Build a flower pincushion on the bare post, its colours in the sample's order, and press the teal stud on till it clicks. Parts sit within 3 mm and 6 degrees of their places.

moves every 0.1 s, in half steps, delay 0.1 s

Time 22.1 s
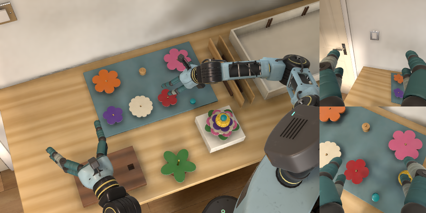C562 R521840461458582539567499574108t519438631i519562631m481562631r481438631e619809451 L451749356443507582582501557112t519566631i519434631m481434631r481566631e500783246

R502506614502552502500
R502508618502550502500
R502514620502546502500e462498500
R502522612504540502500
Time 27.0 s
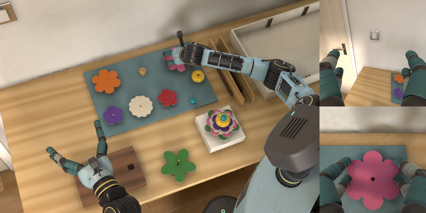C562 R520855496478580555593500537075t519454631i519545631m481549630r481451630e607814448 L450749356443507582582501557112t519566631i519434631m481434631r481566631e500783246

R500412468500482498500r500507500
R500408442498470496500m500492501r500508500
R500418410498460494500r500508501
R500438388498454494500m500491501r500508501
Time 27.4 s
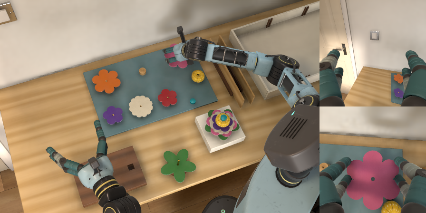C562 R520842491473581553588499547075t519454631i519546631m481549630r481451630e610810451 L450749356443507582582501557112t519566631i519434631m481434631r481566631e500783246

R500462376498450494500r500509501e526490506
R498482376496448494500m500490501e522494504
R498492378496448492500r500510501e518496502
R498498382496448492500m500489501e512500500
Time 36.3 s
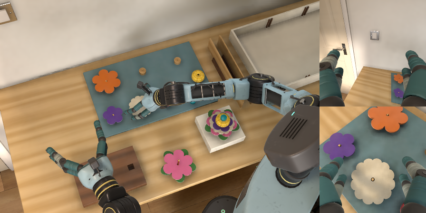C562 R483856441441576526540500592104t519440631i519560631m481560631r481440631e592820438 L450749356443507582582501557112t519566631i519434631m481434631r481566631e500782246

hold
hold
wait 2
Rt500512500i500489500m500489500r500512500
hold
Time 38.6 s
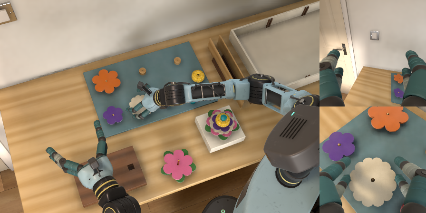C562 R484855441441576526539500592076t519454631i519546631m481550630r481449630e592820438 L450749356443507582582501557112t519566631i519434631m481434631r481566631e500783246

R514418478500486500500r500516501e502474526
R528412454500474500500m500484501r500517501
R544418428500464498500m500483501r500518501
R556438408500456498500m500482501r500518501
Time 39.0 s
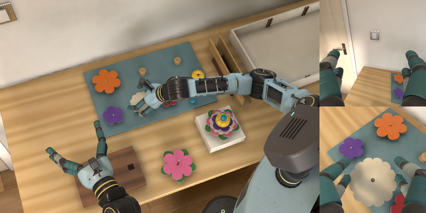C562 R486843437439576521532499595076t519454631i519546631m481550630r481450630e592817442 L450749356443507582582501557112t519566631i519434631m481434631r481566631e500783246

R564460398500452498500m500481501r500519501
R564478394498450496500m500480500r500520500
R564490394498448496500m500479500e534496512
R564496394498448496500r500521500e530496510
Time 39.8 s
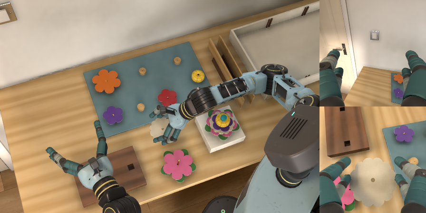C562 R505836404438578488480499598076t519454631i519546631m481550631r481450631e602816446 L450749355443507582582501557112t519566631i519434631m481434631r481566631e500783246

R568506388498458498500r500525499
R562514400498466498500m500474499r500526499
R552524418500476498500m500473499
R538530440500484498500r500527499
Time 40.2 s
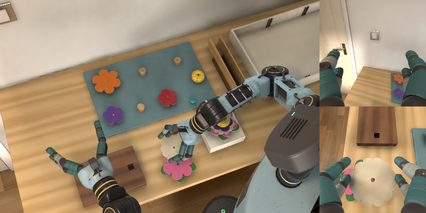C562 R515837387443578475459499591076t519454631i519546631m481550631r481450631e604817445 L450749355443507582582501557112t519566631i519434631m481434631r481566631e500783246

R524532462m500472499r500528499
R514526480m500471499r500529499
Rr500530498
Rm500470498
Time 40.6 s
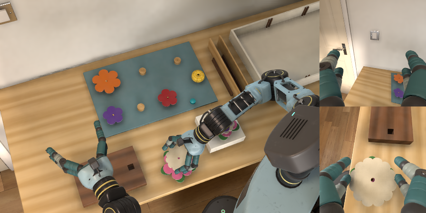C562 R518842381445579472455499589076t519454631i519546631m481550631r481450631e605820443 L450749355443507582582501557112t519566631i519434631m481434631r481566631e500783246

Rm500469498r500531498
Rr500532498
Rm500468497
R502500500m500467497r500533497
Rm500466497r500534497
hold
Rm500465496r500535496
R504500502r500536496
Rm500464496
Rm500463496r500537496
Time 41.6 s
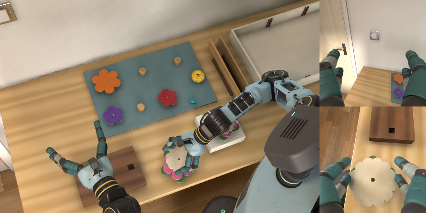C562 R518843380445579472455500589076t519454631i519546631m481550631r481450631e606820443 L450749355443507582582501557112t519566631i519434631m481434631r481566631e500783246

R502500500r500538495
Rm500462495
Rm500461495r500539495
hold
R502502498m500460494r500540494
R500506498m500459494r500541494
R500510498
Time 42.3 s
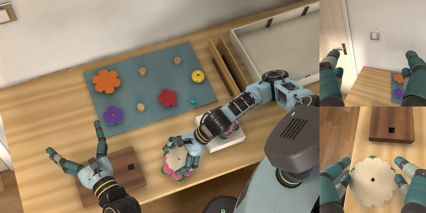C562 R519843380445579472455500589076t519454631i519546631m481550631r481450631e606820443 L450749355443507582582501557112t519566631i519434631m481434631r481566631e500783246

R502514500m500458494r500542494
R502516500
R504520500
R504524500m500457493r500543493
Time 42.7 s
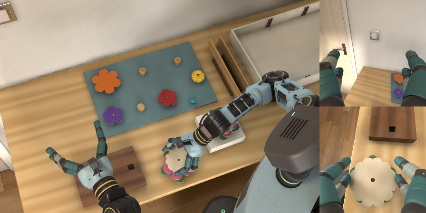C562 R518845380445579472455500589076t519454631i519546631m481550631r481450631e606821442 L450749355443507582582501557112t519566631i519434631m481434631r481566631e500783246

R504530500
R502530500m500456493r500544493
R502528500
R502518500
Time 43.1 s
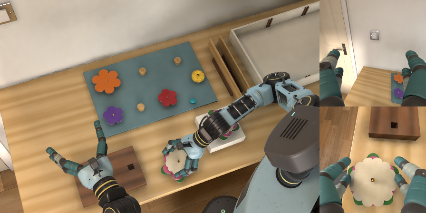C562 R518849380445579472455500589076t519454631i519546631m481550631r481450631e608822441 L450749355443507582582501557112t519566631i519434631m481434631r481566631e500783246

Rm500455493r500545493
hold
R502502500
hold
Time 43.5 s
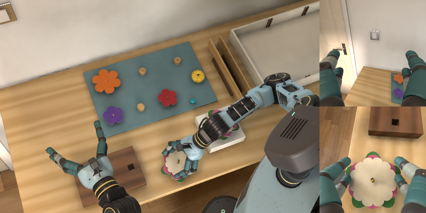C562 R518852380445579472455500589076t519454631i519546631m481550631r481450631e609822441 L450749355443507582582501557112t519566631i519434631m481434631r481566631e500783246

hold
Rt500493500i500507500m500460496r500540496
Rt500484501i500517500m500470504r500530504
Rt500484500m500473505r500527505
Rm500475505r500524505
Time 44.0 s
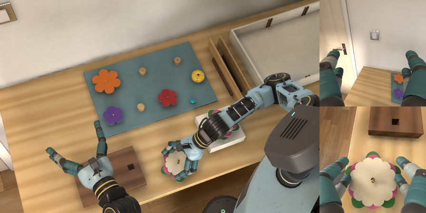C562 R518852380445579472455500589089t519447632i519552632m481550632r481450632e609823441 L450749355443507582582501557112t519566631i519434631m481434631r481566631e500783246

Rm500477503r500522503
Rm500480503r500519503
R498498498m500482502r500516502
R498482498m500485501r500514501
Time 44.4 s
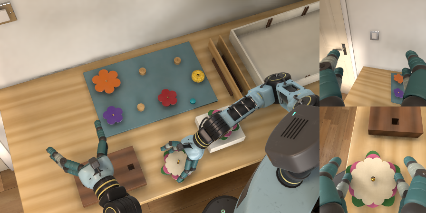C562 R519852380445579472455500589110t519437631i519563631m481551636r481450636e609822441 L451749356443507582582501557112t519566631i519434631m481434631r481566631e500783246

R498460500m500487501r500511501e484488510
R488432508498502502500m500490500r500509500
R476416520498504502500m500493500r500507500
R448426542500510502500m500496500r500505500
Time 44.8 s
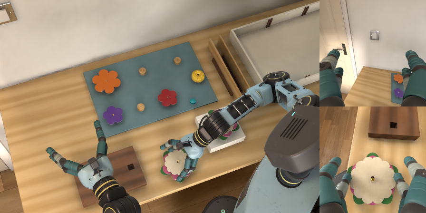C562 R518847381445579472455500589110t519437631i519563631m481550636r481449635e607821442 L450749355443507582582501557112t519566631i519434631m481434631r481566631e500783246

R424448564500514502500m500499500r500503500
R404474580500520502500m500501499r500501499
R398490588500524504500m500503499r500499499
R394498590500528506500m500505498r500497498e454488494
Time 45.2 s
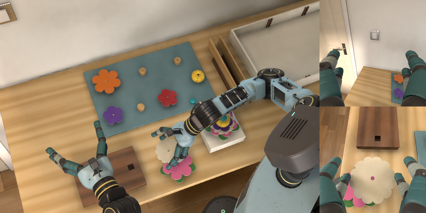C562 R508838389443578475461500592110t519437631i519563631m481551635r481448634e600818443 L450749355443507582582501557112t519566631i519434631m481434631r481566631e500783246

R394504590500532506500m500506498r500495498
R394506592500532506500m500508498r500492498
R394508592500534506500m500507498r500492498
R392508592500532506500
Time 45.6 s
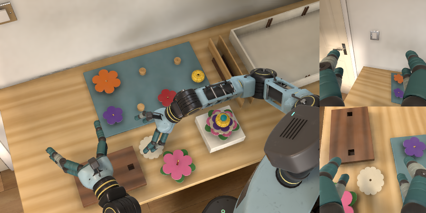C562 R491839403438577484475500597110t519437631i519563631m481558633r481443632e592817442 L450749355443507582582501557112t519566631i519434631m481434631r481566631e500783246

R394512590500530506500m500503499r500496499
R398514588500528506500e436478474
R408520580500524504500
R422526570502518504500
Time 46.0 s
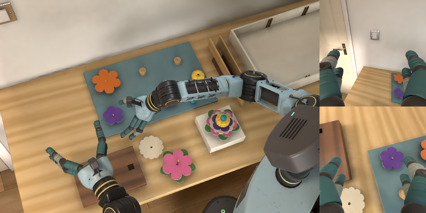C562 R473840417435576494491500600110t519437631i519563631m481562631r481438631e582815438 L450749355443507582582501557112t519566631i519434631m481434631r481566631e500783246

R438532556502514504500
R458534540
R476534524
R490524512
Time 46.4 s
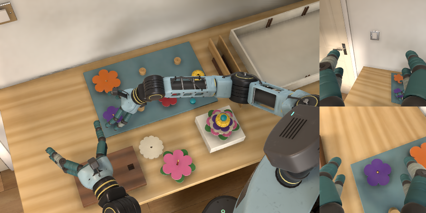C562 R462845427434575499499500600110t519437631i519563631m481562631r481437631e574812434 L450749355443507582582501557112t519566631i519434631m481434631r481566631e500782246

hold
hold
hold
hold
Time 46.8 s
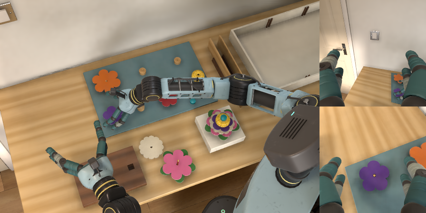C562 R460848429434575500500500600110t519437631i519563631m481562631r481437631e573812432 L450749355443507582582501557112t519566631i519434631m481434631r481566631e500782246

R504514504500496500500t500506500i500494500m500494500r500506500
R508528508500490500500t500512500i500488500m500488500r500512500
R510538508500488500500t500512500i500488500r500512500
R508540506500490500500t500510500i500489500m500490500r500511500
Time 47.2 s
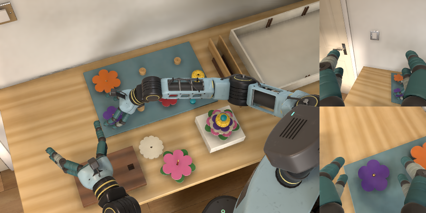C562 R460851429434575499498500600094t519445631i519555631m481555631r481445631e574812432 L450749355443507582582501557112t519566631i519434631m481434631r481566631e500782246

R506534504t500507501i500489501m500489501r500511501
R504526502500496500500t500503500i500497500m500497500r500504500
Rt500508500i500488500m500488500r500512500
Rt500517498i500475497m500475497r500525497
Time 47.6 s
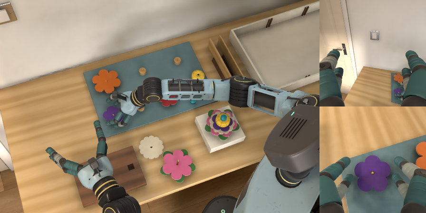C562 R461856430434575496494500600076t519453632i519546632m481546632r481455632e574814432 L450749355443507582582501557112t519566631i519434631m481434631r481566631e500782246

R504502500t500499499i500502499m500502499r500497499
Rt500493500r500490500
Ri500515500m500514499r500486499
Rm500507500r500493500
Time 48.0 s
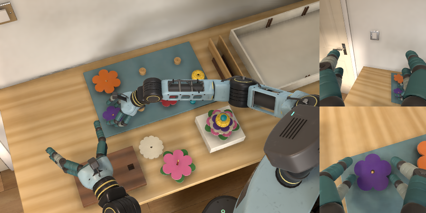C562 R461857430434575496493500600071t519455631i519542631m481543631r481457631e574814431 L450749355443507582582501557112t519566631i519434631m481434631r481566631e500782246

Rr500498500
hold
Rm500499500
R504496500m500499500
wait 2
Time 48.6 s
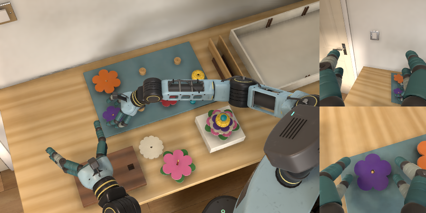C562 R461857430434575496493500600077t519453631i519547631m481547631r481453631e574814431 L450749355443507582582501557112t519566631i519434631m481434631r481566631e500782246

hold
Rt500505500i500494500m500494500r500506500
Rt500511500i500488500m500488500r500512500
Rt500511500i500488500m500488500r500512500
Ri500494500m500493500r500507500
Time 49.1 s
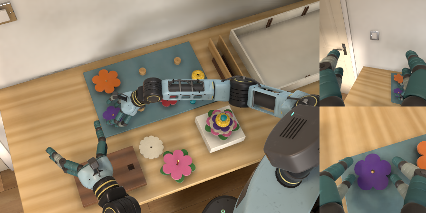C562 R461857430434575496493500600063t519461631i519540631m481540631r481460631e575814432 L450749355443507582582501557112t519566631i519434631m481434631r481566631e500782246

Rt500507499i500488499m500488499r500512499
Rt500517496i500474494m500474494r500526494
Rt500525492i500461486m500461486r500539486
Rt500498501i500505501m500497500r500503500
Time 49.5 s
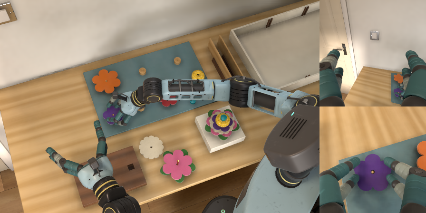C562 R461857430434575496493500600030t519475629i519521629m481533631r481467631e575814432 L450749355443507582582501557112t519566631i519434631m481434631r481566631e500782246

hold
hold
Rm500496500r500504500
Rt500498500m500495500r500505500
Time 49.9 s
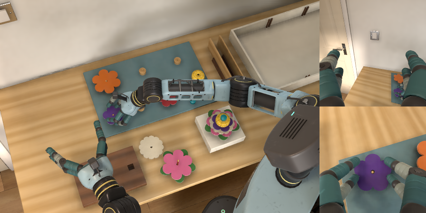C562 R461857430434575496493500600043t519470631i519529631m481535631r481465631e575814432 L450749355443507582582501557112t519566631i519434631m481434631r481566631e500782246

Rm500494500r500506500
hold
Rm500493499r500507499
R502490500
R502480500m500492499r500508499
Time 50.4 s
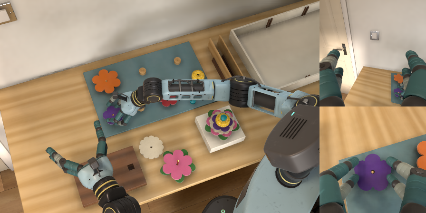C562 R461857430434575496493500600047t519468631i519531631m481535632r481466632e575814432 L450749355443507582582501557112t519566631i519434631m481434631r481566631e500782246

R504462500
R506446498m500491499r500509499
R518424490500496500500e508482526
R534410476500492500500m500490498r500510498e518482534
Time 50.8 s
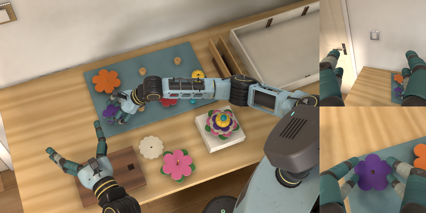C562 R461852429434575496493500600047t519468631i519531631m481534631r481466632e575813433 L450749355443507582582501557112t519566631i519434631m481434631r481566631e500782246

R560414456500486498500
R584428438500482498500m500489498
R602450424500478498500r500511498
R612472416500476498500m500488498
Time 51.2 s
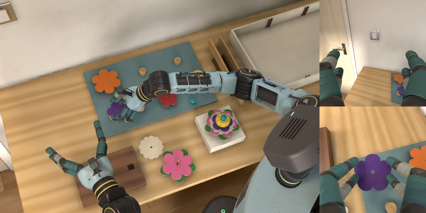C562 R468839424434575493488499599047t519468631i519532631m481534631r481466631e580812438 L450749355443507582582501557112t519566631i519434631m481434631r481566631e500783246

R616486410498474498500r500512498e570514528
R620496408498474496500
R620500408498474496500m500487498r500513498
R622502408500474496500
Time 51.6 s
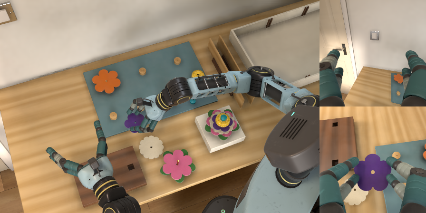C562 R486835410436575485476499597047t519468631i519532631m481534631r481466631e591814443 L450749355443507582582501557112t519566631i519434631m481434631r481566631e500783246

R620502408500474496500m500486498r500514498
R620502408500474496500
R614504412498478496500m500485498
R604510420498482498500r500515498
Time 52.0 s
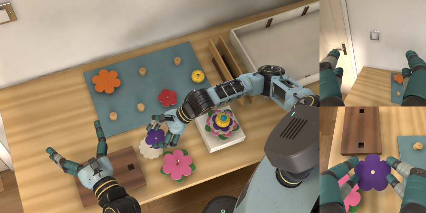C562 R504836396439576477463499593047t519468631i519532631m481534631r481466631e601816445 L450749355443507582582501557112t519566631i519434631m481434631r481566631e500783246

R588520434498486498500
R570528446m500484498r500516498e538508498
R548532464
R530532478r500516497
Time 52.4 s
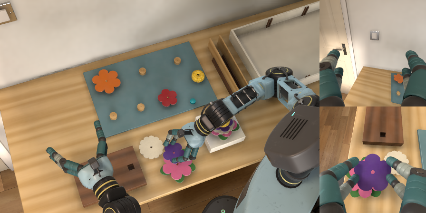C562 R518838385442576472456499590047t519468631i519532631m481534631r481466631e609818445 L450749355443507582582501557112t519566631i519434631m481434631r481566631e500783246

R516522490m500483497r500517497
hold
Rr500518496
Rm500482496
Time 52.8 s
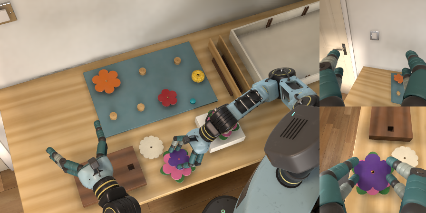C562 R522842382442576471455500589047t519468631i519532631m481533632r481466631e612819444 L450749355443507582582501557112t519566631i519434631m481434631r481566631e500783246

hold
Rr500518496
R502500500m500481496r500519496
R502502500
R502506500m500481495
R502510500m500480495r500520496
R502514500
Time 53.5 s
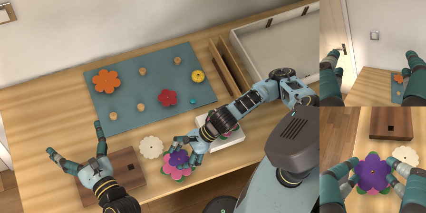C562 R522843382442576471455500589047t519468631i519532631m481533632r481467631e612819444 L450749355443507582582501557112t519566631i519434631m481434631r481566631e500783246

R502516500r500520495
R502518500m500480495r500521495
R502522500m500479495
R502528500
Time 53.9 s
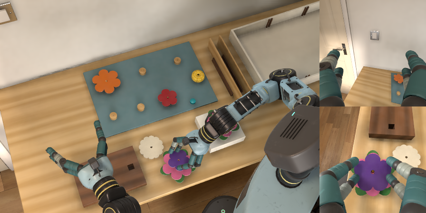C562 R522845382442576471455500589047t519468631i519532631m481533631r481467631e613820444 L450749355443507582582501557112t519566631i519434631m481434631r481566631e500783246

R504530500r500522495
R504528502m500478495
R504518500
Rm500478494r500523494
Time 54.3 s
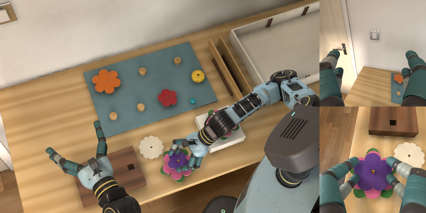C562 R522849382442576471455500589047t519468631i519532631m481533631r481467631e614821443 L450749355443507582582501557112t519566631i519434631m481434631r481566631e500783246

Rm500477494
hold
hold
Rt500488500i500513500m500489498r500511498
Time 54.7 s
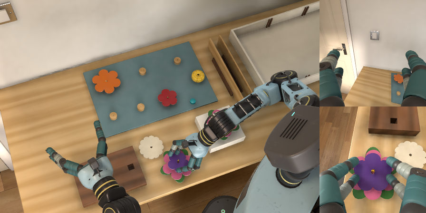C562 R522851382442576471455500589047t519468631i519532631m481533631r481467631e614821443 L450749355443507582582501557112t519566631i519434631m481434631r481566631e500783246

Rt500483500i500518500m500497500r500503500
Rt500485500m500499500r500501500
Rm500502501r500498501
Rm500504500r500495500
